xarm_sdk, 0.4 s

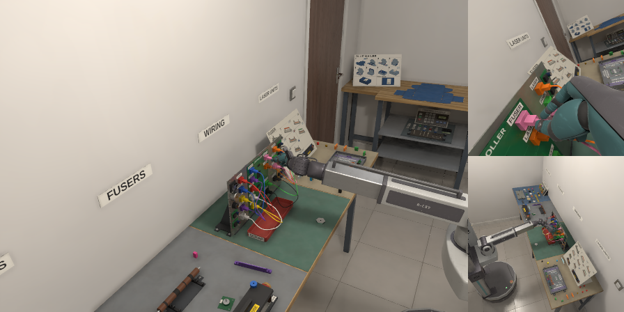R 885 -179 1116, 89 -19 -42, -21 -98 0, 0, tips 16 42 124, 16 59 122, 6 38 87, -9 32 78, -18 32 70. Base. Camera 460 1287 1964, 35 -81 -47, -93 -37 -6
arm.set_servo_cartesian([885.4, -178.9, 1116.5, 179.3, -65.1, -11.7])
arm.set_gripper_position(0)
arm.move_thumb(16.1, 41.8, 124.2)
arm.move_index(16.5, 59.1, 121.6)
arm.move_middle(6.0, 37.9, 87.4)
arm.move_ring(-8.5, 31.5, 78.5)
arm.move_little(-18.1, 32.2, 70.2)
base.move(0.0, 0.0, 0.0)

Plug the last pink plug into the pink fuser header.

arm.set_servo_cartesian([893.9, -181.9, 1116.8, 183.0, -65.0, -13.4])
arm.set_gripper_position(1)
arm.move_thumb(15.2, 44.7, 121.7)
arm.move_index(16.8, 60.0, 121.2)
arm.move_middle(5.9, 36.3, 85.6)
arm.move_ring(-8.5, 31.4, 78.1)
arm.move_little(-17.8, 32.4, 70.7)
